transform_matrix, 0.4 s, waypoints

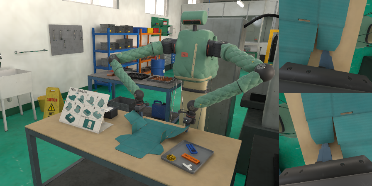R 559 -253 14, 1 15 -99, 100 6 2, 0. L 573 153 15, -1 -15 -99, -99 13 -1, 0. Base. Camera 2021 574 745, -83 -48 -29, -51 86 2
right matrix: -0.062 0.998 0.006 0.559 0.988 0.060 0.145 -0.253 0.145 0.015 -0.989 0.014; gripper: 0.000
left matrix: -0.133 -0.991 -0.007 0.573 -0.979 0.133 -0.154 0.153 0.154 -0.013 -0.988 0.015; gripper: 0.000
base: 0.000 0.000 0.000

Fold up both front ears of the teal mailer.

right matrix: -0.011 1.000 0.016 0.557 0.943 0.005 0.334 -0.229 0.334 0.019 -0.943 0.036
left matrix: -0.079 -0.997 -0.011 0.571 -0.936 0.078 -0.343 0.129 0.343 -0.017 -0.939 0.036
